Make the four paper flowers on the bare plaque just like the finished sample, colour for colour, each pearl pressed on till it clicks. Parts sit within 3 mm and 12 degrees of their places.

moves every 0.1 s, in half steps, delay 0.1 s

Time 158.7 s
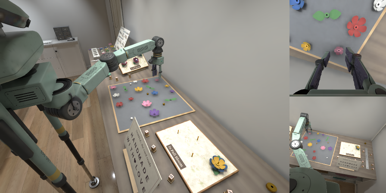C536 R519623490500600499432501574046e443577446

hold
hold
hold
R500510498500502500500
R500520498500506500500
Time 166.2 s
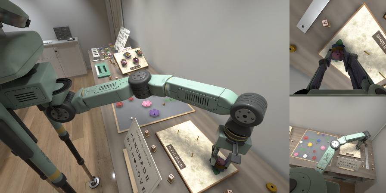C536 R565623316500600500408500540033e494573371

R500504500
hold
hold
hold
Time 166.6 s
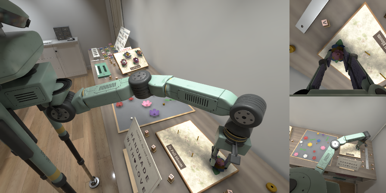C536 R565624316500600500408500540033e494574371

R500500500500500502509
hold
R500500500
hold
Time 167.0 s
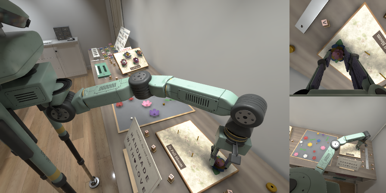C536 R565624316499600500408500540041e494574370

hold
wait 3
R500488500
R498478504
R492466519
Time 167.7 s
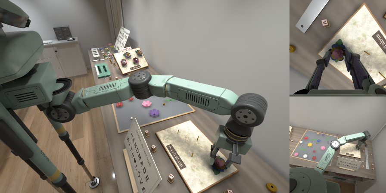C536 R565623316500600500408500540042e494573370

R482466541500500500488
R472474570
R464484591
R459494603
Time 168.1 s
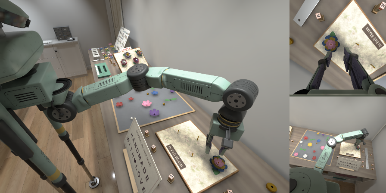C536 R561617326500600500408500540031e492569379

R456500604
R456502604
R456502606
R454502608e441490593
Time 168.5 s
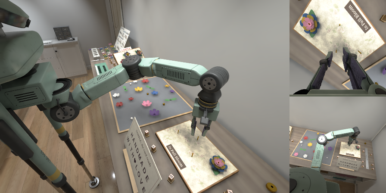C536 R552616347500600500408500540030e484567402

R456502606
R456502606
R456502606
R456502606
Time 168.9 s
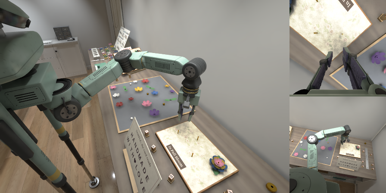C536 R543617369500600500408500540030e472566420

R456502604
R456502604
R457502602
R458506605
